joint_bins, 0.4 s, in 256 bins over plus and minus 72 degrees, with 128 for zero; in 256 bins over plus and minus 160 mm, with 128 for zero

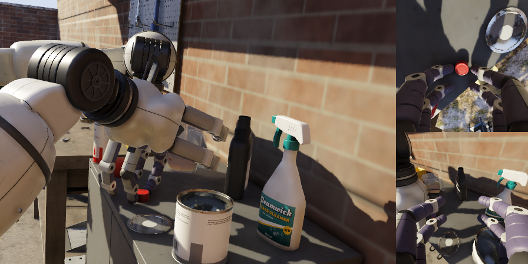R joints 62 26 -44 110 -107 61 -91, 739 69 199, 34 85 -41, 93 -37 0, 94, tips 29 -60 234, 29 59 234, -29 59 234, -29 -60 234. L joints 98 38 -89 111 102 -96 148, 584 206 27, -8 3 -100, -27 -96 0, 46, tips 29 36 234, 29 -35 235, -29 -35 235, -29 36 235. Torso joints 550. Camera 872 -703 390, -14 97 -21, 98 16 10

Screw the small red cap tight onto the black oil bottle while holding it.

128 128 128 128 128 128 128 119 128 128 128 128 128 128 128 128 128 128 128 128 128 128 128 128 128 128 128 25 128 117 128 128 139 128 128 139 128 128 117 128 128
